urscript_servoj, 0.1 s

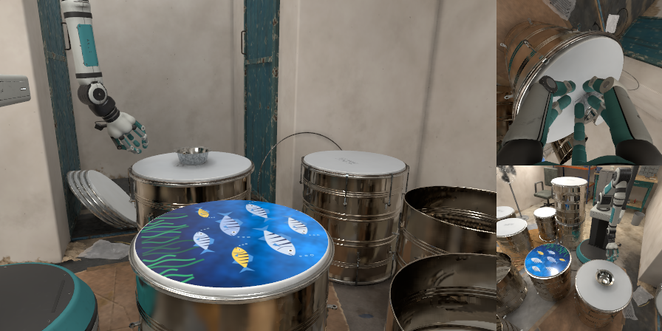R joints -32 42 134 -4 -35 39, 476 270 655, 52 37 -77, 85 -15 50, 30, tips 0 -23 147, 22 -7 147, 13 19 147, -13 19 146, -21 -7 147. Torso joints 547. Camera 470 -1038 899, 31 92 -25, 95 -32 0
servoj([-0.5527, 0.7332, 2.3301, -0.0758, -0.6119, 0.6727])
rq_move(206)
set_thumb([0.000, -0.023, 0.147])
set_index([0.022, -0.007, 0.147])
set_middle([0.013, 0.019, 0.147])
set_ring([-0.013, 0.019, 0.146])
set_little([-0.021, -0.007, 0.147])
set_torso([0.547])

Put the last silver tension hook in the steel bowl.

servoj([-0.6840, 0.7611, 2.3848, 0.1539, -0.6739, 0.5689])
set_thumb([0.000, -0.023, 0.146])
set_index([0.021, -0.008, 0.147])
set_little([-0.022, -0.007, 0.147])
